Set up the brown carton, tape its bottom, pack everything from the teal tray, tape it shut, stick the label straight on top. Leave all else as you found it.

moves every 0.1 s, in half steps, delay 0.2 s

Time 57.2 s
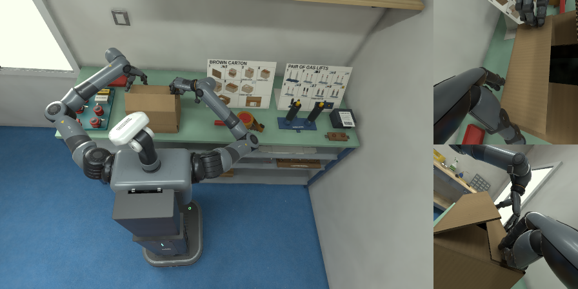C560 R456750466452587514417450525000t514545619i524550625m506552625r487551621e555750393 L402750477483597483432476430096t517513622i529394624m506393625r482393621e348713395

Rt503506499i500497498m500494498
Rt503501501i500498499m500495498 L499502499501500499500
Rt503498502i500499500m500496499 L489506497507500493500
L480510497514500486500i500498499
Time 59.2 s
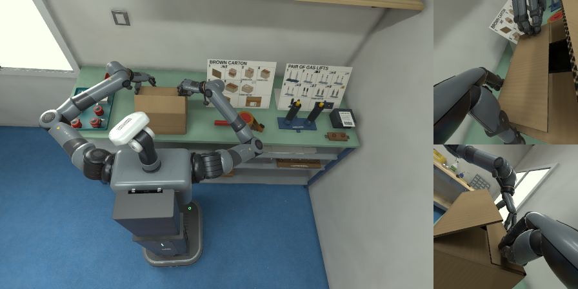C560 R467750465452587514417450525000t515546620i524553625m506554626r487551621e560750387 L415751476504600504428505431096t517512622i529395624m506393625r482393621e342718388

Rt501495502i500499500m500497499 L520440486499476501500t500501500
R500502500t503507497i499492496m500493497 L534442480497470503500t499502500
Rt504513494i499487494m500491496 L541446475496468504500
Rt504514494i499486494 L545452474497468503500
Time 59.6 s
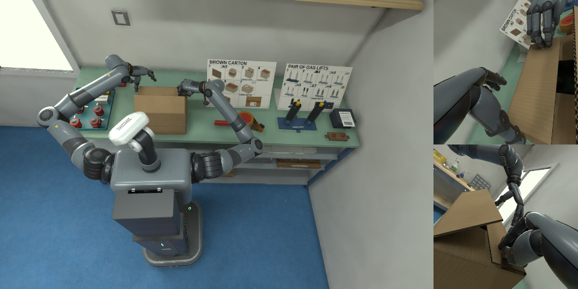C560 R467750464452587514417450525000t515547620i524553626m506554626r487551621e560750387 L417740474502600503438504421096t518512622i529394623m506393625r482393621e343712390

R501504501t504515493i499487494m500491495 L548464471497466503500
R500506500t505516493i499487494m500490495 L552480467499466501500e524476521
R500508500t505516493i499486494 L556494463500466500500
R501510501t506518492i499485493m500489494 L557504461500468500500
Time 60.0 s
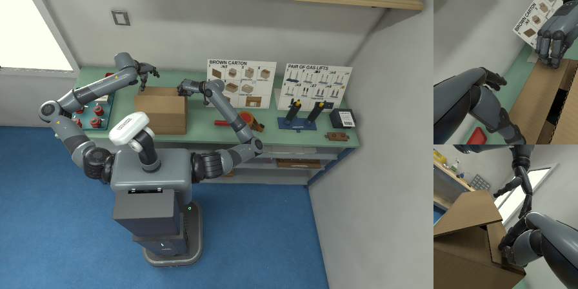C560 R467750464452587514417450525000t514548620i524551624m506554626r487551621e560750387 L428730467500600500460500408096t517513622i529394623m506393625r482393621e348706394

Rt506518492 L552506467500472500500
R501510501t506519491i499484492m500488494 L539504474500478500500
Rt505515493i499486494m500489495 L521504487
Rt504507496i499491496m500491496
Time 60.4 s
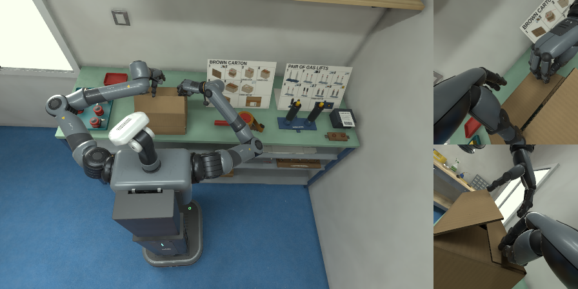C560 R467750464452586515417450525000t514549620i524551625m506555626r487551621e560751387 L439730459500600501483501402096t517513622i529394623m506393625r482393621e354705399

Rt503499499i500496498m500494497
Rt502493501i500499500m500496498
Rt502497501i500497499m500494498r500496500
Rt502499501m500495498r500501500
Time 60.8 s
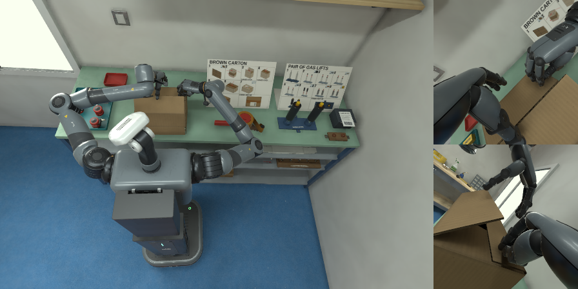C560 R467751464452586515417449525000t514548619i524552625m506555626r487551621e560751387 L441731458500600500485500401096t517513622i529394623m506393625r482393621e355705400

Rt502500501i500495498r500501500 L503500503
Rt503502501i500494498m500494498
Rt503502500m500494497
Rt504504500i499492497m500493497
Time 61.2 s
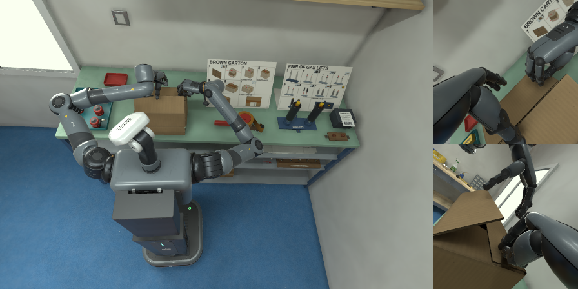C560 R467750464452586515417449525000t514547620i524552625m506555626r487551621e560751387 L441731458500600500485500401096t517513622i529394623m506393625r482393621e355705400

Rt503499501i499494498r500496500
Rt503498502
hold
hold
hold
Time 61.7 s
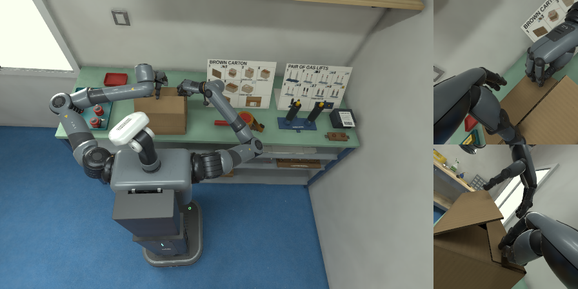C560 R467750464452586515417449525000t515548620i524553625m506555626r487549621e560751387 L441731458500600500485500401096t517513622i529394623m506393625r482393621e355705400

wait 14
L499510504500494500500t500490502i499508502m500504500r500505500
L496520507500490500500t500484502i499514502m500510500r501511500
L496526507500490500500t500483501i499515501m500511500r501513500
L499528504t500488500i499510500m500511500r501512500
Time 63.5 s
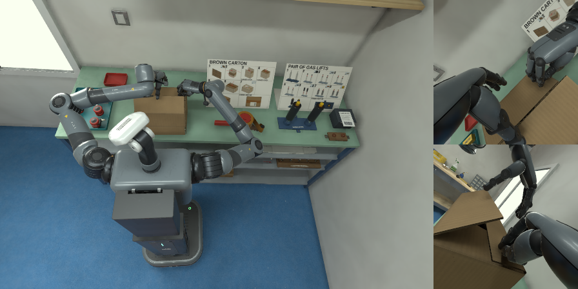C560 R467750464452586515417449525000t515549620i524553626m506555626r487548621e560751387 L441732459500600501488501401095t517508623i529398625m506395625r482396621e355705400

R501508501 L500526503500498500500t500504500i499507500m500511500r501511500
L501526501i500503500m500505500r501506500
L500526500i500503500m500505500r500504500
R501506501 L500526500500502500500t500494500i500498499m500499499r500503500
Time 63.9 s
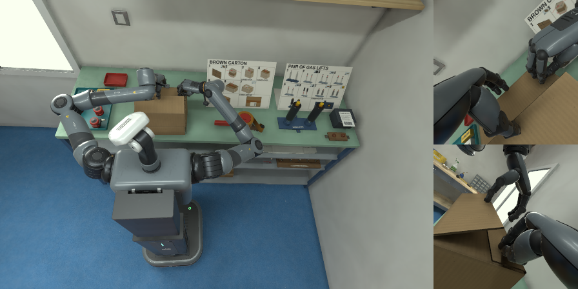C560 R467750464452586515417450525000t515549621i524553626m506555626r487548621e560751387 L440738459500600500491500400073t517502624i527413625m506411625r484412621e355708400

L501524501t500488501i500499500m500500499
Ri499494498m500495498r500504500 L501524501500502500500e499506499
R503504500t503499500i499493497m500494497 L503524500500502500500t501490500i500502500m500501500r500499500e494506497
Rt503500500 L501526501500502500500t501492500i500503500r500499500e494508497
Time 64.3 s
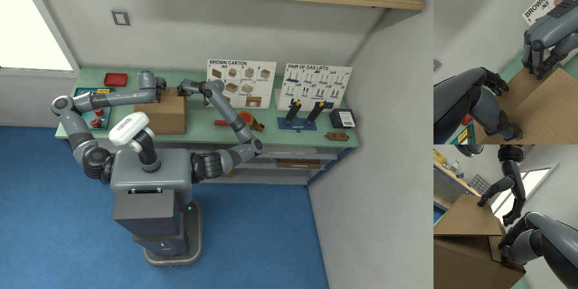C560 R467750464452586515417450525000t515548621i524553626m506554626r487548621e560751387 L440743459500600500490500400071t516499624i527412625m506411624r484414621e354710400

R501504501t503500500r500501500 L501528501t502491500i500504500m500502500
Rt503501500 L501528501t502490500i500505500m500504500
R500502503t503499501i500494498m500495497 L501526501t502489500i500506500m500505500
Rt503500501 L501524501t502500500i500498500m500501501
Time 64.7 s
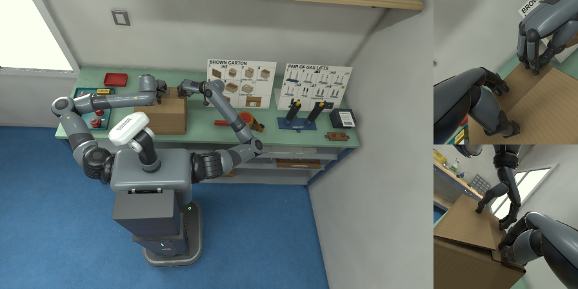C560 R467750464452587515417450525000t515548620i524553625m506554626r487551621e560751387 L440747459500600500489500401063t515493624i527415625m506412624r484414621e354712400

R501502501t503501500i499493497m500494497 L500524500i500497500
Rt503503499 Lt502503500i500496500m500498500
Rt503504499i499492497 Li500495500
Rt503505499m500494497 Lt502504500
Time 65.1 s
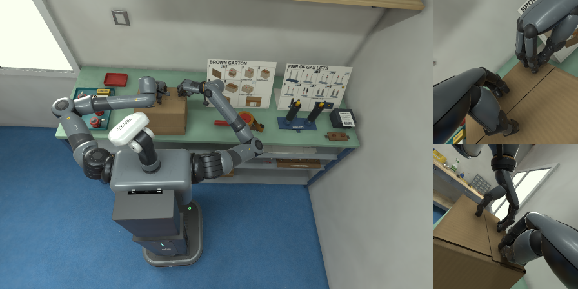C560 R467750464452587514417450525000t515547621i524552625m506554626r487551621e560750387 L440748459500600501489501401059t516491624i527416625m506415624r484414621e353712400

Rt503506498i499491497 Lm500498500
Ri499490496m500493496 Lt503504500i501494499
R499504507t503499501i500494498m500495498 Lt503505500
R500504508t502495501i500497499m500497498
Ri500498499 Li500499500m500498501
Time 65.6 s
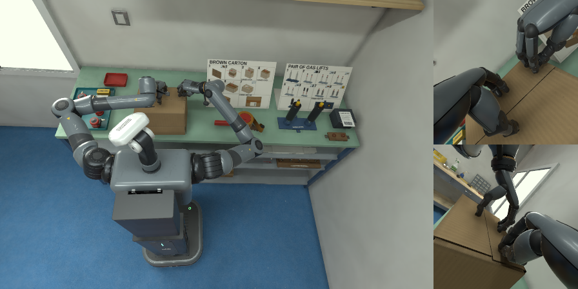C560 R467750464452587514417450525000t515547621i524553625m506554626r487551621e560750387 L440748459500600500489500401063t516492623i527411624m506414624r484414621e353712400

Rt501495501m500497498 Li500502500
Rm500497499 Lt504504500i500503500
Rt501495501i500498500
R504500507500498500500t500493501i500500501m500499499r500502500 Lt504504501i500502501
R516490513500490500500t500483503i501511502m500510501r499510501 Lm500496502
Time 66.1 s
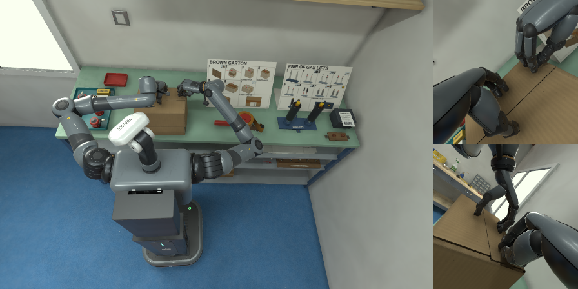C560 R467750464452587514417450525000t515546620i524553625m506553626r487551621e560751387 L440748459500600500489500401062t516493623i527413624m506415624r484414621e354712400

R530476518499480499500t499470503i502526501m500522502r498521501
R541464521499472499500t500468501i503530500m500531500r498524500
R543464519500474497500t501477500m500522499r498523499 Lm500495501
R543476514500486494500i501512498m500512498 L500524500t504503500
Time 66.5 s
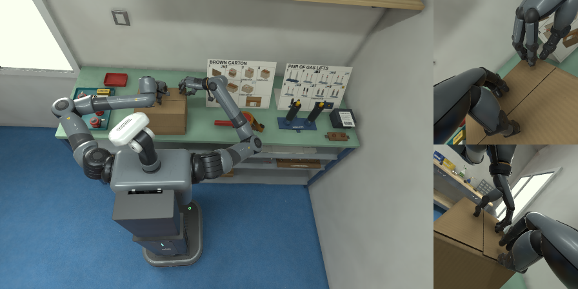C560 R473745467451587508414450513036t515520623i526573628m506573627r485570622e558748392 L440748459500600501489501401062t516493624i527414625m506415625r484414621e353712400

R538494507501502490500t501496500 Lm500494501
R535514501501518484500i500501499
R534526497501528482500m500500499 Li500499500m500493501
R531530494504530482500e543480453
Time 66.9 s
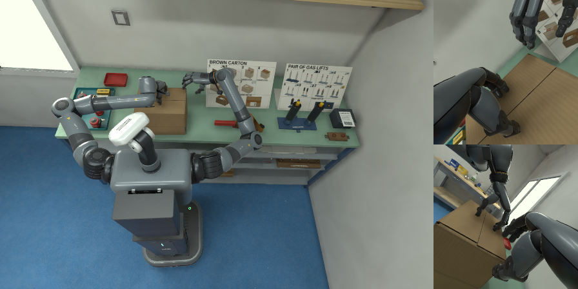C560 R482743468458590508411457513059t516509623i527585626m506584625r484584621e560744391 L440748459500600501489501401062t516493624i527414625m506416625r484414621e353712400

R531530494504530482500t501501501i500499500 Lm500493501
R531530494504530482500 Lt505502500m500493501
R532530495504530482500
R531530497503528483500 Lm500493501
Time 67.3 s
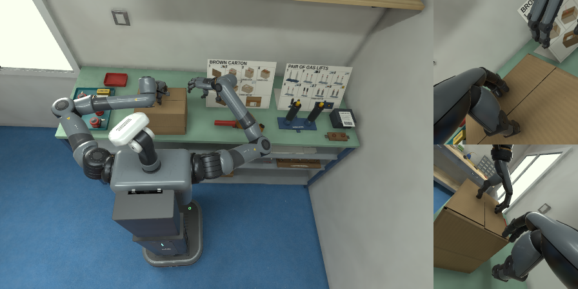C560 R489750466474595519411469533058t517509624i527584625m506584624r484584621e569740381 L440748459500600501489501401062t516493624i527414625m506414625r484414621e353712400

R530530495503528483500 Li500500499
R530532495503530480500
R530532495503530480500
R531530497504528482500 Lt503502500
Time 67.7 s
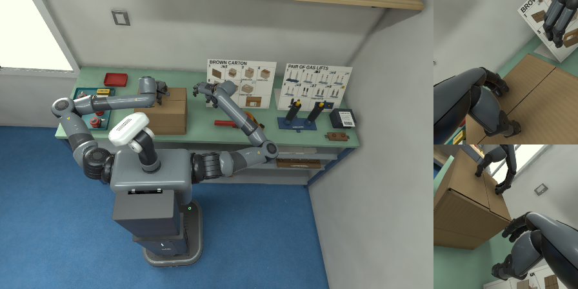C560 R498757465496597526418482555057t517510624i527583625m506584624r484584621e574735373 L440748459500600501489501401063t518493623i527414624m506414624r484414621e353712400

R531532497504528482500 Li500500501
R531532497503530480500 Lt503501500
R530532498501530482500
R530530498504530482500 Lt502501501
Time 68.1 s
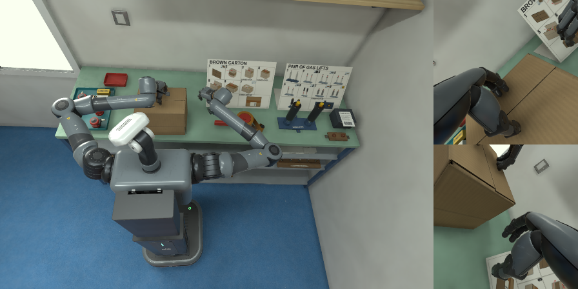C560 R504763463513595527429490569057t517510624i527583625m506584624r484584621e576733369 L440748459500600501489501401063t518493623i527414625m506413624r484414621e353712400

R531532497504530482500
R531534497504530482500
R531532500503530480500
R531532500503528480500 Lt500499500m500499500
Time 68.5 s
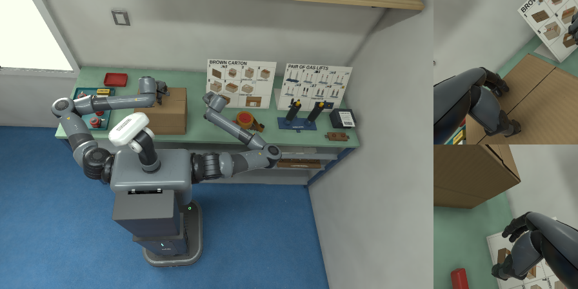C560 R512769462532591525446496584057t517510624i527583625m506584624r484584621e575736369 L440748459500600501489501401063t518493624i527414625m506413625r484414621e353712400

R530532498503528480500 Lt500493500i500504500m500502500
R530532498501530482500 Lt500486499i500507500m500504500
R531532500503530483500 Lt500484499i499508500m500505500
R531534500504530482500 Lt501487499
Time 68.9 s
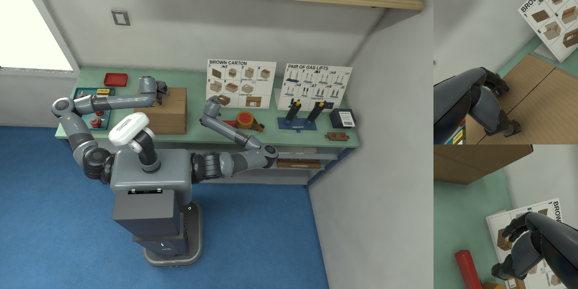C560 R519775460550585517466501594057t517510624i527583625m506584624r484584621e573741372 L440748459500600501489501401062t517492624i527415625m506413624r484414621e354712400

R531534500503530480500 Lt501493500i500504500m500502500
R531534500503530480500 Lt501497500i500502500m500499500
R528530500503526483500 Lt501499500i500501500m500498500
R524524501503522486500 Lt501500500
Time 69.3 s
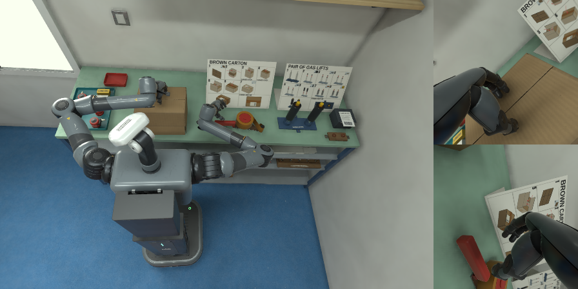C560 R528783459566575505492501600057t517510624i527583625m506584624r484584621e569747375 L440748459501600501489501401055t516488623i527416625m506417624r484414621e354712400

R516518501501516490500 Lt501501500i500499500m500498500
R507510501500508494500
Lt501502500i500498500
hold
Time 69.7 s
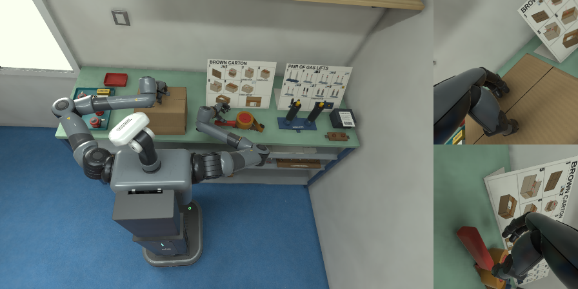C560 R531785458571571499501500600057t517510624i527583625m506584624r484584621e566750377 L440748459501600501489501401056t516489623i527417625m506416624r484414621e354712400

hold
R503518500t500504500i500497500m500496500r500496500 Lt501502501
R506534494i500496500m500495500r500495500e504500493
R506546491500502500500m500495500 Lm500498500
R504554496t500504500i500495500m500495500r500495500
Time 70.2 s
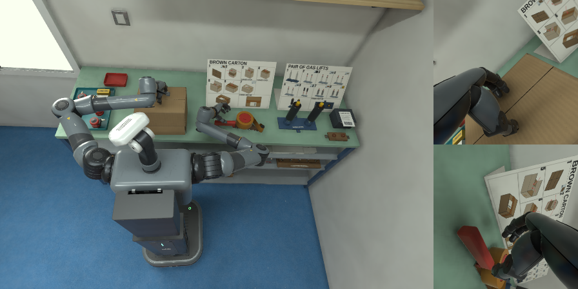C560 R531788457571571499501500600054t517511624i527582625m506582624r484582621e567750377 L440748459501600501489501401056t516489623i527417625m506416624r484414621e354712400

R501552499t500504500i500495500m500495500r500495500 Lt501503500
R500540503i499494500m500495500r500495500
R500522503t500504500i499494500m500495500r500495500
Rt500504500i499493500m500495500r500495500 Li500497500
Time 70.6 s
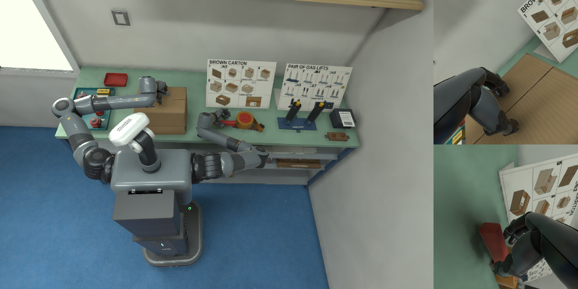C560 R532798456571571499502500600044t517516624i526576625m506576624r485576621e566753375 L440748459501600500489500401057t516489623i527417625m506414624r484414621e354712400

Rt500504500i499493500m500495500r500495500
Rt500505499i499493499m500495500r500495500
Rt500505499i499493499m500495500r500495500
Rt500505500i499493500m500495500r500495500
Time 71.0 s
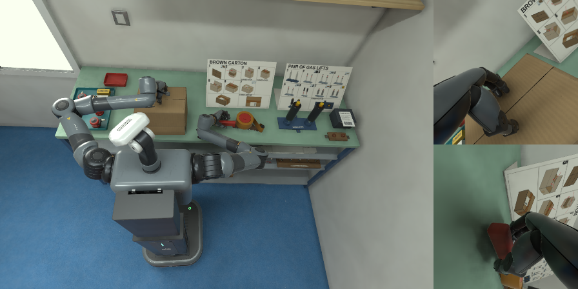C560 R532800456571571499502500600032t517520624i525568625m506570625r485570621e566753375 L440748459501600501489501401057t516489623i527417625m506414624r484414621e354712400

Rm500495500r500495500
Rt500503500m500495500r500495500
Rt500505500i500501499m500495500r500495500
Rt500501500m500495500r500495500
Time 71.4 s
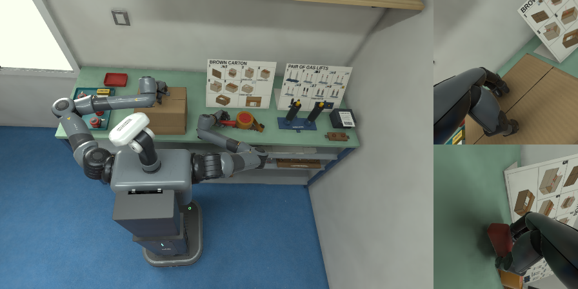C560 R532799456571571499502500600021t517525624i525561625m506564625r486564621e566753375 L440748459501600501489501401057t516490623i527417625m506414624r484414621e354712400

Rt500506499i500494498m500499499r500499500
Rt501519495i499487497m500495498r500497499
Rt503532488i498481494m500492496r500495498
Rt504535486i498480493m500491496
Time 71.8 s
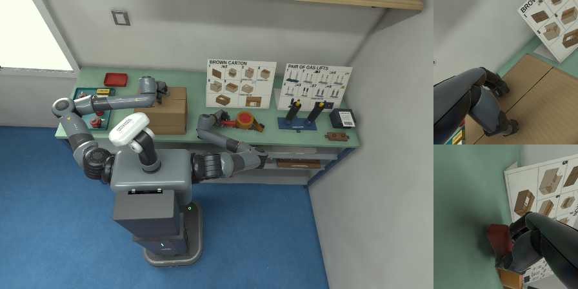C560 R532799456571571499502500600019t517525624i525560624m506562625r486561621e566753375 L440748459501600501489501401057t516490623i527417625m506414624r484414621e354712400

Rt505535486i498479492m500490496
hold
Ri498479491r500495498
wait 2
R504482501497502497500
R510460501496504493500
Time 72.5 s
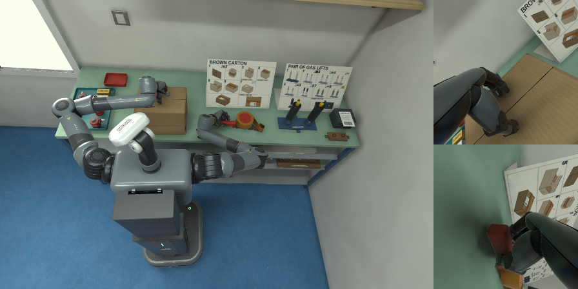C560 R532799456570571499502499600016t517527624i525559625m506560625r486560621e566753375 L440748459501600501489501401057t516490623i527417625m506414624r484414621e354712400

R516440504497504489500
R520426505498504484500
R527422504498502482500m500488494r500497499e510462513
R533426504496502482500e514458508
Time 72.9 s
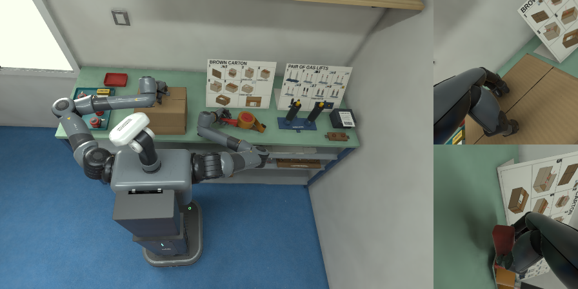C560 R535790456574567496504502600016t515528623i525559625m506562626r486559620e567749376 L441748459501600501489501401057t516490623i527417624m506414624r484414621e354712400

R537430502497502486500t509534486m500486493r500499500e517460500
R538436504498500493500e522460486
R538440504499500507500e527456473
R535446504499500518500e528450466
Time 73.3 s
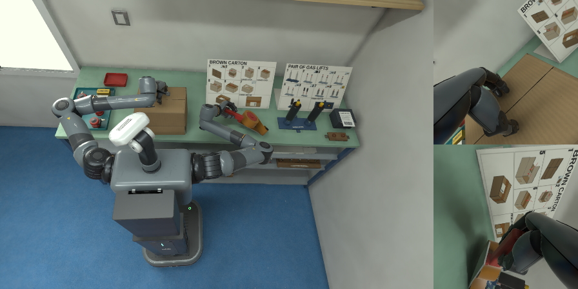C560 R543773456581559494505503600016t514528623i524558625m506563626r487556619e571740376 L441748459501600501489501401057t516490623i527417624m506414624r484414621e354712400

R534450502500498525500t509534486r500499500e528446457
R531450502502498533500
R531452502503498534500
R530454504502498533500
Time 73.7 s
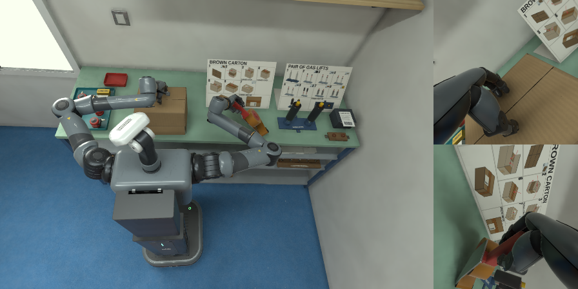C560 R552761456567574495503504600016t515528623i525559625m506562626r487555619e577728366 L441748459501600501489501401058t516490623i527417624m506414624r484414621e354712400

R528458502502500533500
R527462504502500533500
R528468505502500533500
R527470504502500533500
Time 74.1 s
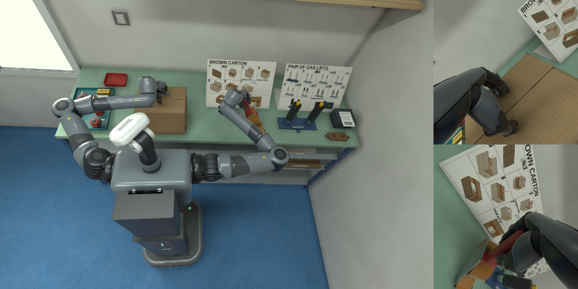C560 R557753456548587496501504600016t516528623i525559625m506562625r487555619e580725357 L441748459501600501489501401058t516490623i527417624m506414624r484414621e354712400

R523468503500496531500
R514464503498490528500
R501458504497484523500
R493456504497478517500
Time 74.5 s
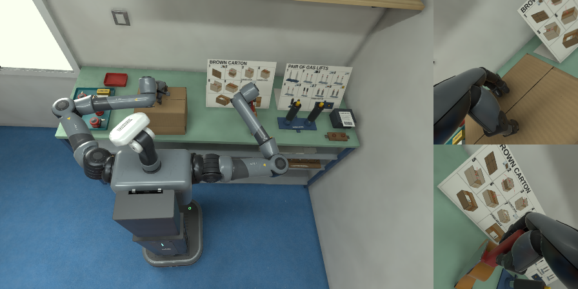C560 R561747456524597497498503600016t517528623i525559625m506562625r487555619e579732355 L441748459501600501489501401058t516490623i527417624m506414624r484414621e353712400

R492460503497478514500i498478490r500499500e499494513
R492470503497482511500e500490508
R494482503500490506500
hold
